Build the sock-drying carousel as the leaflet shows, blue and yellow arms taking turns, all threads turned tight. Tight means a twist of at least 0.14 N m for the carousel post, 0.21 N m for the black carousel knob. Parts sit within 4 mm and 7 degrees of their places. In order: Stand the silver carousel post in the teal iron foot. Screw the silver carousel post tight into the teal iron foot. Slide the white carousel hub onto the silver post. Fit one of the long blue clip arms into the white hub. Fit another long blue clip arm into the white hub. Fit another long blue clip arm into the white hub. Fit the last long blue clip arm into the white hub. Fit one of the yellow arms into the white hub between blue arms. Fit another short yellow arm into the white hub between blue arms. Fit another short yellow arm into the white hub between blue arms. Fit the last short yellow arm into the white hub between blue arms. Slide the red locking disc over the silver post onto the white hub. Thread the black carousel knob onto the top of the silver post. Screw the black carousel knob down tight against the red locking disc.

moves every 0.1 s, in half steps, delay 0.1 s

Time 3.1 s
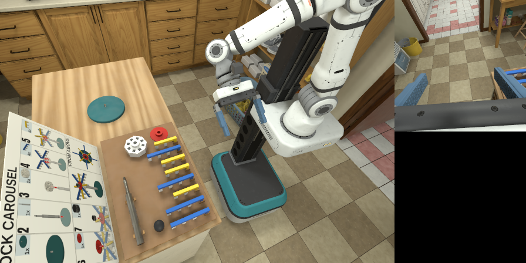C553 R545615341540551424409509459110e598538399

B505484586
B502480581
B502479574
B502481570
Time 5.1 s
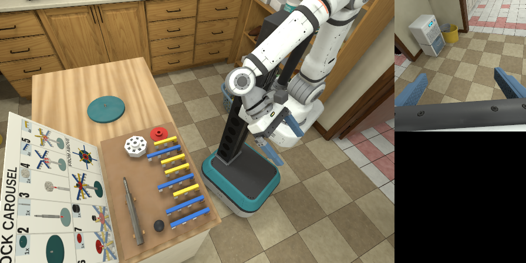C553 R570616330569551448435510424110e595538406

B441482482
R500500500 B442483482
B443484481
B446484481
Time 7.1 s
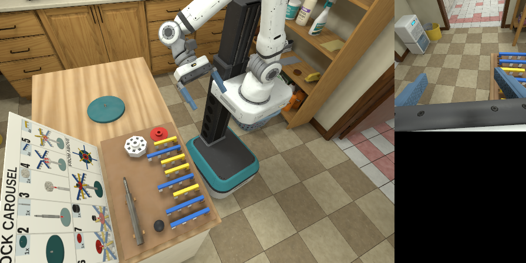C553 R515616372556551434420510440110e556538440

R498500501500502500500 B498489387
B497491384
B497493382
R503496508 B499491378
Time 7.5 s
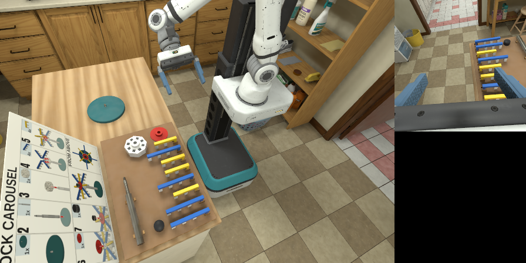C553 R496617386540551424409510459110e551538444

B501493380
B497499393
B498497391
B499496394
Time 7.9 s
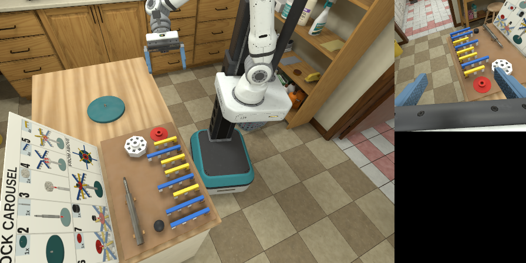C553 R479616409519551416402510483110e546538450

B498501405
B499501410
B502499417
R490506490 B499504434
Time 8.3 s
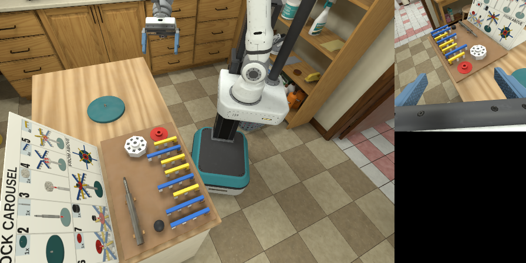C553 R468615432500550414401509506110e543538456

B499505442
B500504450
B499505462
R503500500500498500500 B499506475
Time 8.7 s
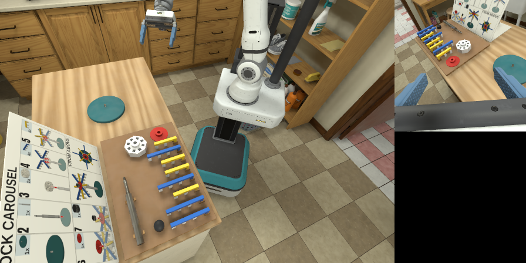C553 R463616443489551414402510518110e541538459

R506498501
hold
hold
R504498502
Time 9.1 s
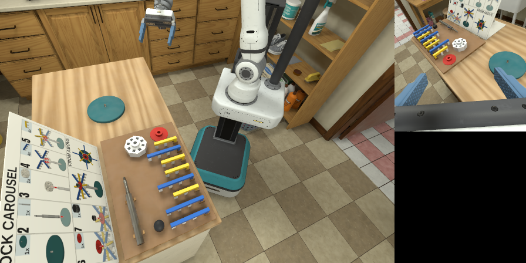C553 R462616447487551415403510521110e541538461

hold
hold
hold
hold
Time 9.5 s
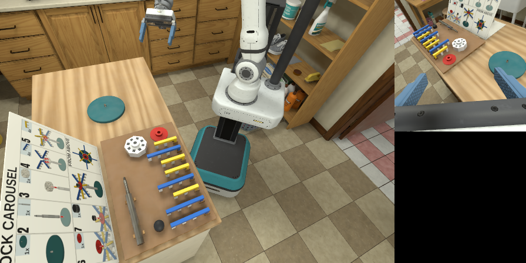C553 R463616447487551415403510521110e541538461

hold
hold
R502506474500498500460 B500500500
R501512446501494502460
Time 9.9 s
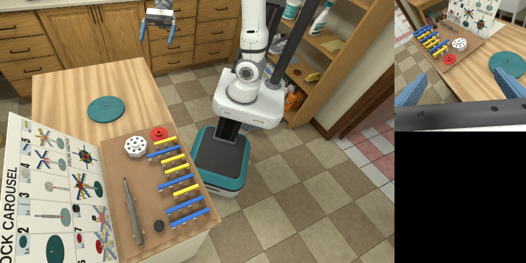C553 R463616447487551415403510521110e541538461

R501520414503490500460
R500522402504488502463
R501524394504488502500
R502526388504488502500
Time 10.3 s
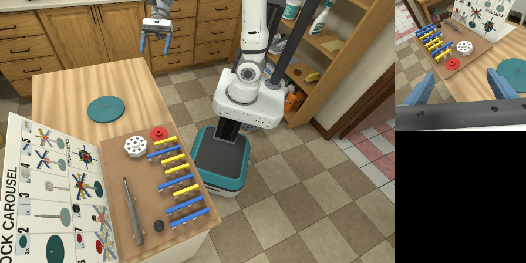C553 R463620430492552415401509514081e541538456

R501526387503488500500
R500526388501488502500
R501526390501488502500
R504526387502488503500
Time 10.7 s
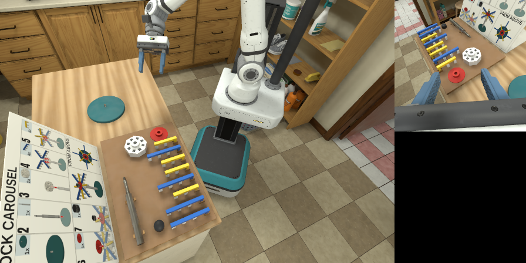C553 R463626408499554416400508506066e539538451

R501526387504488502500
R501526387504486502500
R500526388502486503500
R500526388502488503500
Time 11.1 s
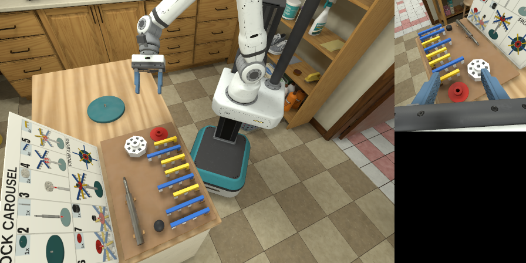C553 R464631386506557418400506497066e534540444

R501526387501488502500
R501526387501488502500
R500526388502488503500
R500524388502488503500
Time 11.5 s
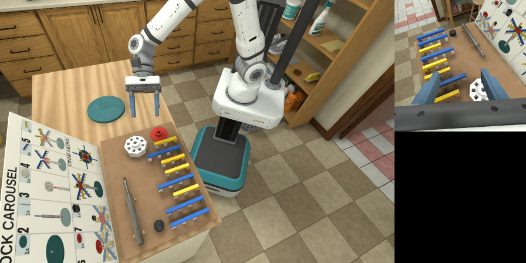C553 R464636363512558419401505488066e526543435

R500524388502488503500
R500526388501488502500
R500526388501488502500
R500526388502488503500
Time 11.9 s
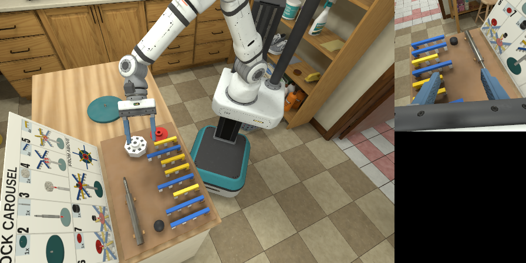C553 R464641341518560422402503480066e520549424

R500526388502488503500
R502526388502488503500
R501526390502488503500
R501526390502486503500
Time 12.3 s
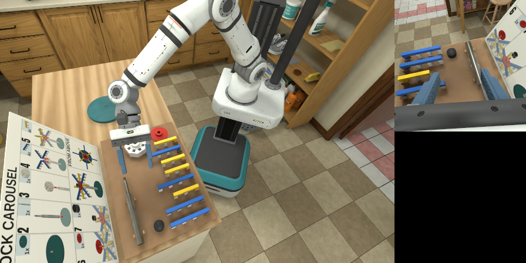C553 R465647319524562425404502471066e514558410

R499530391501488502500
R499536398501488502500
R500548417502490503500
R500554437501490504500
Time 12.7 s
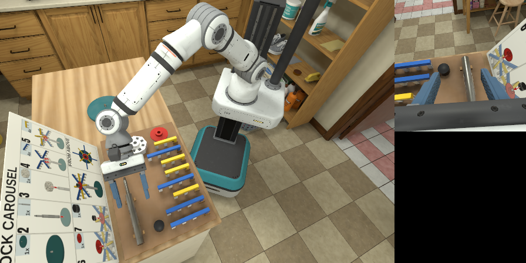C553 R465653298530564429407501463066e509570396

R499552460500494503500
R500540476500496500500
R499524488
R499510496
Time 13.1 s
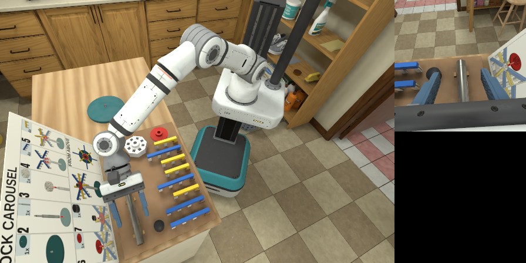C553 R465663290532565431409500458066e506581388

hold
hold
R500500500
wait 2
R500516503
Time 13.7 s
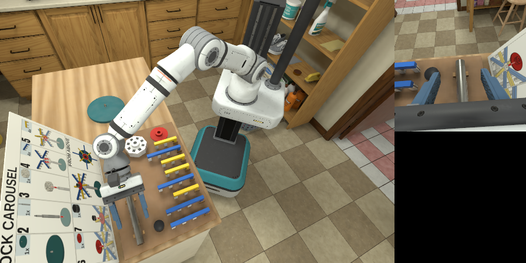C553 R465664289532564430409500459066e505582388

R501534504498500501478
R501548504500502500500
R500544503
R500538503500502500500
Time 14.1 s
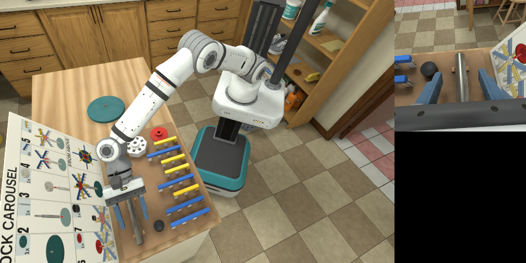C553 R465671290531564430409500459054e504584387

R500532503498502501500
R498522501
R500514500
hold
